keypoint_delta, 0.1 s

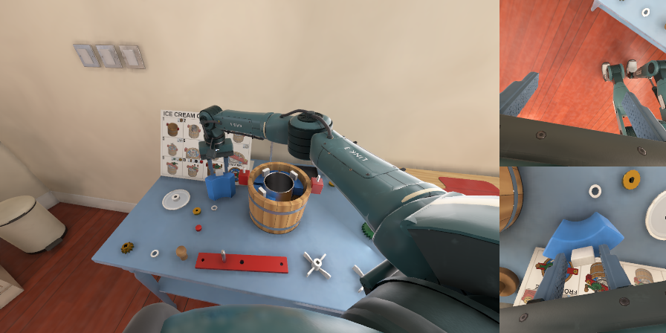R -115 432 512, -1 100 0, -97 -1 -25, 43. L -451 235 93, 0 100 -1, 99 1 11, 110. Base. Head -26 39. Camera 566, 0 63 78, 100 0 0

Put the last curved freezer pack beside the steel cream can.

R500501500475500494525500507 L500500500 B500500500
